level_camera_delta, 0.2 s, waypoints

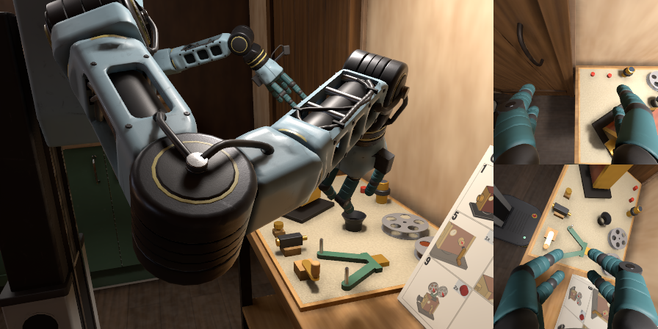R 160 255 623, 3 86 51, 78 -34 52, 33, tips 19 -25 131, 19 25 131, -19 25 131, -19 -25 131. L 121 187 1202, 62 77 15, 24 0 -97, 112, tips 19 66 131, 19 -66 131, -19 -66 131, -19 66 131. Base. Camera 456, -1 31 95, 100 5 0

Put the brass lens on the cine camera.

R483518543491464495501t500500500i500501501m500500500r500500500 L500500500500500500500i500500500m500500500r500500500 B500500500
